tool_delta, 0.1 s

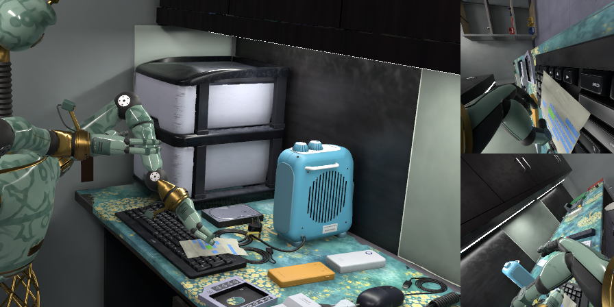R -178 328 1344, 60 4 80, 79 8 -60, 81, tips 13 -10 103, 18 89 104, 3 90 105. L -12 590 1423, 69 69 21, -30 2 95, 13, tips 14 -22 91, 14 -58 91, 5 -37 63. Camera 630, 1 25 97, 100 -5 0

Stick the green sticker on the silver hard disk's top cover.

R500500500500500500500 L501501502499500499499t500500500i500500500m500500500
